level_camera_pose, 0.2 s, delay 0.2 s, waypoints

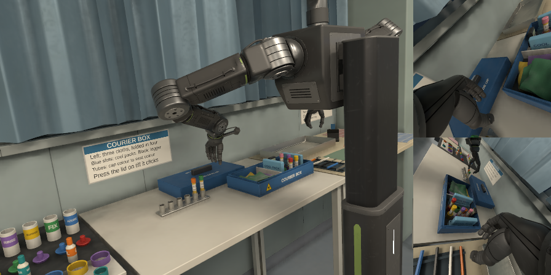R 497 268 1442, 0 100 -1, -100 0 5, 32, tips 13 17 105, 18 62 105, 4 62 105, -11 62 102, -23 63 92. L 17 330 1209, 1 100 1, 16 1 -99, 34, tips 12 -16 105, 18 -62 106, 3 -62 105, -11 -62 103, -23 -64 92. Base. Camera 473, -2 19 98, 99 10 0
R624567610500600499400500505032t500500500i500500500m500500500r500500500l500500500 L504583552501600501516501401034t500500500i500500500m500500500r500500500l500500500 B500500500

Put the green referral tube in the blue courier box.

R624567610500600500400500505032 L487590545501600501515501401033
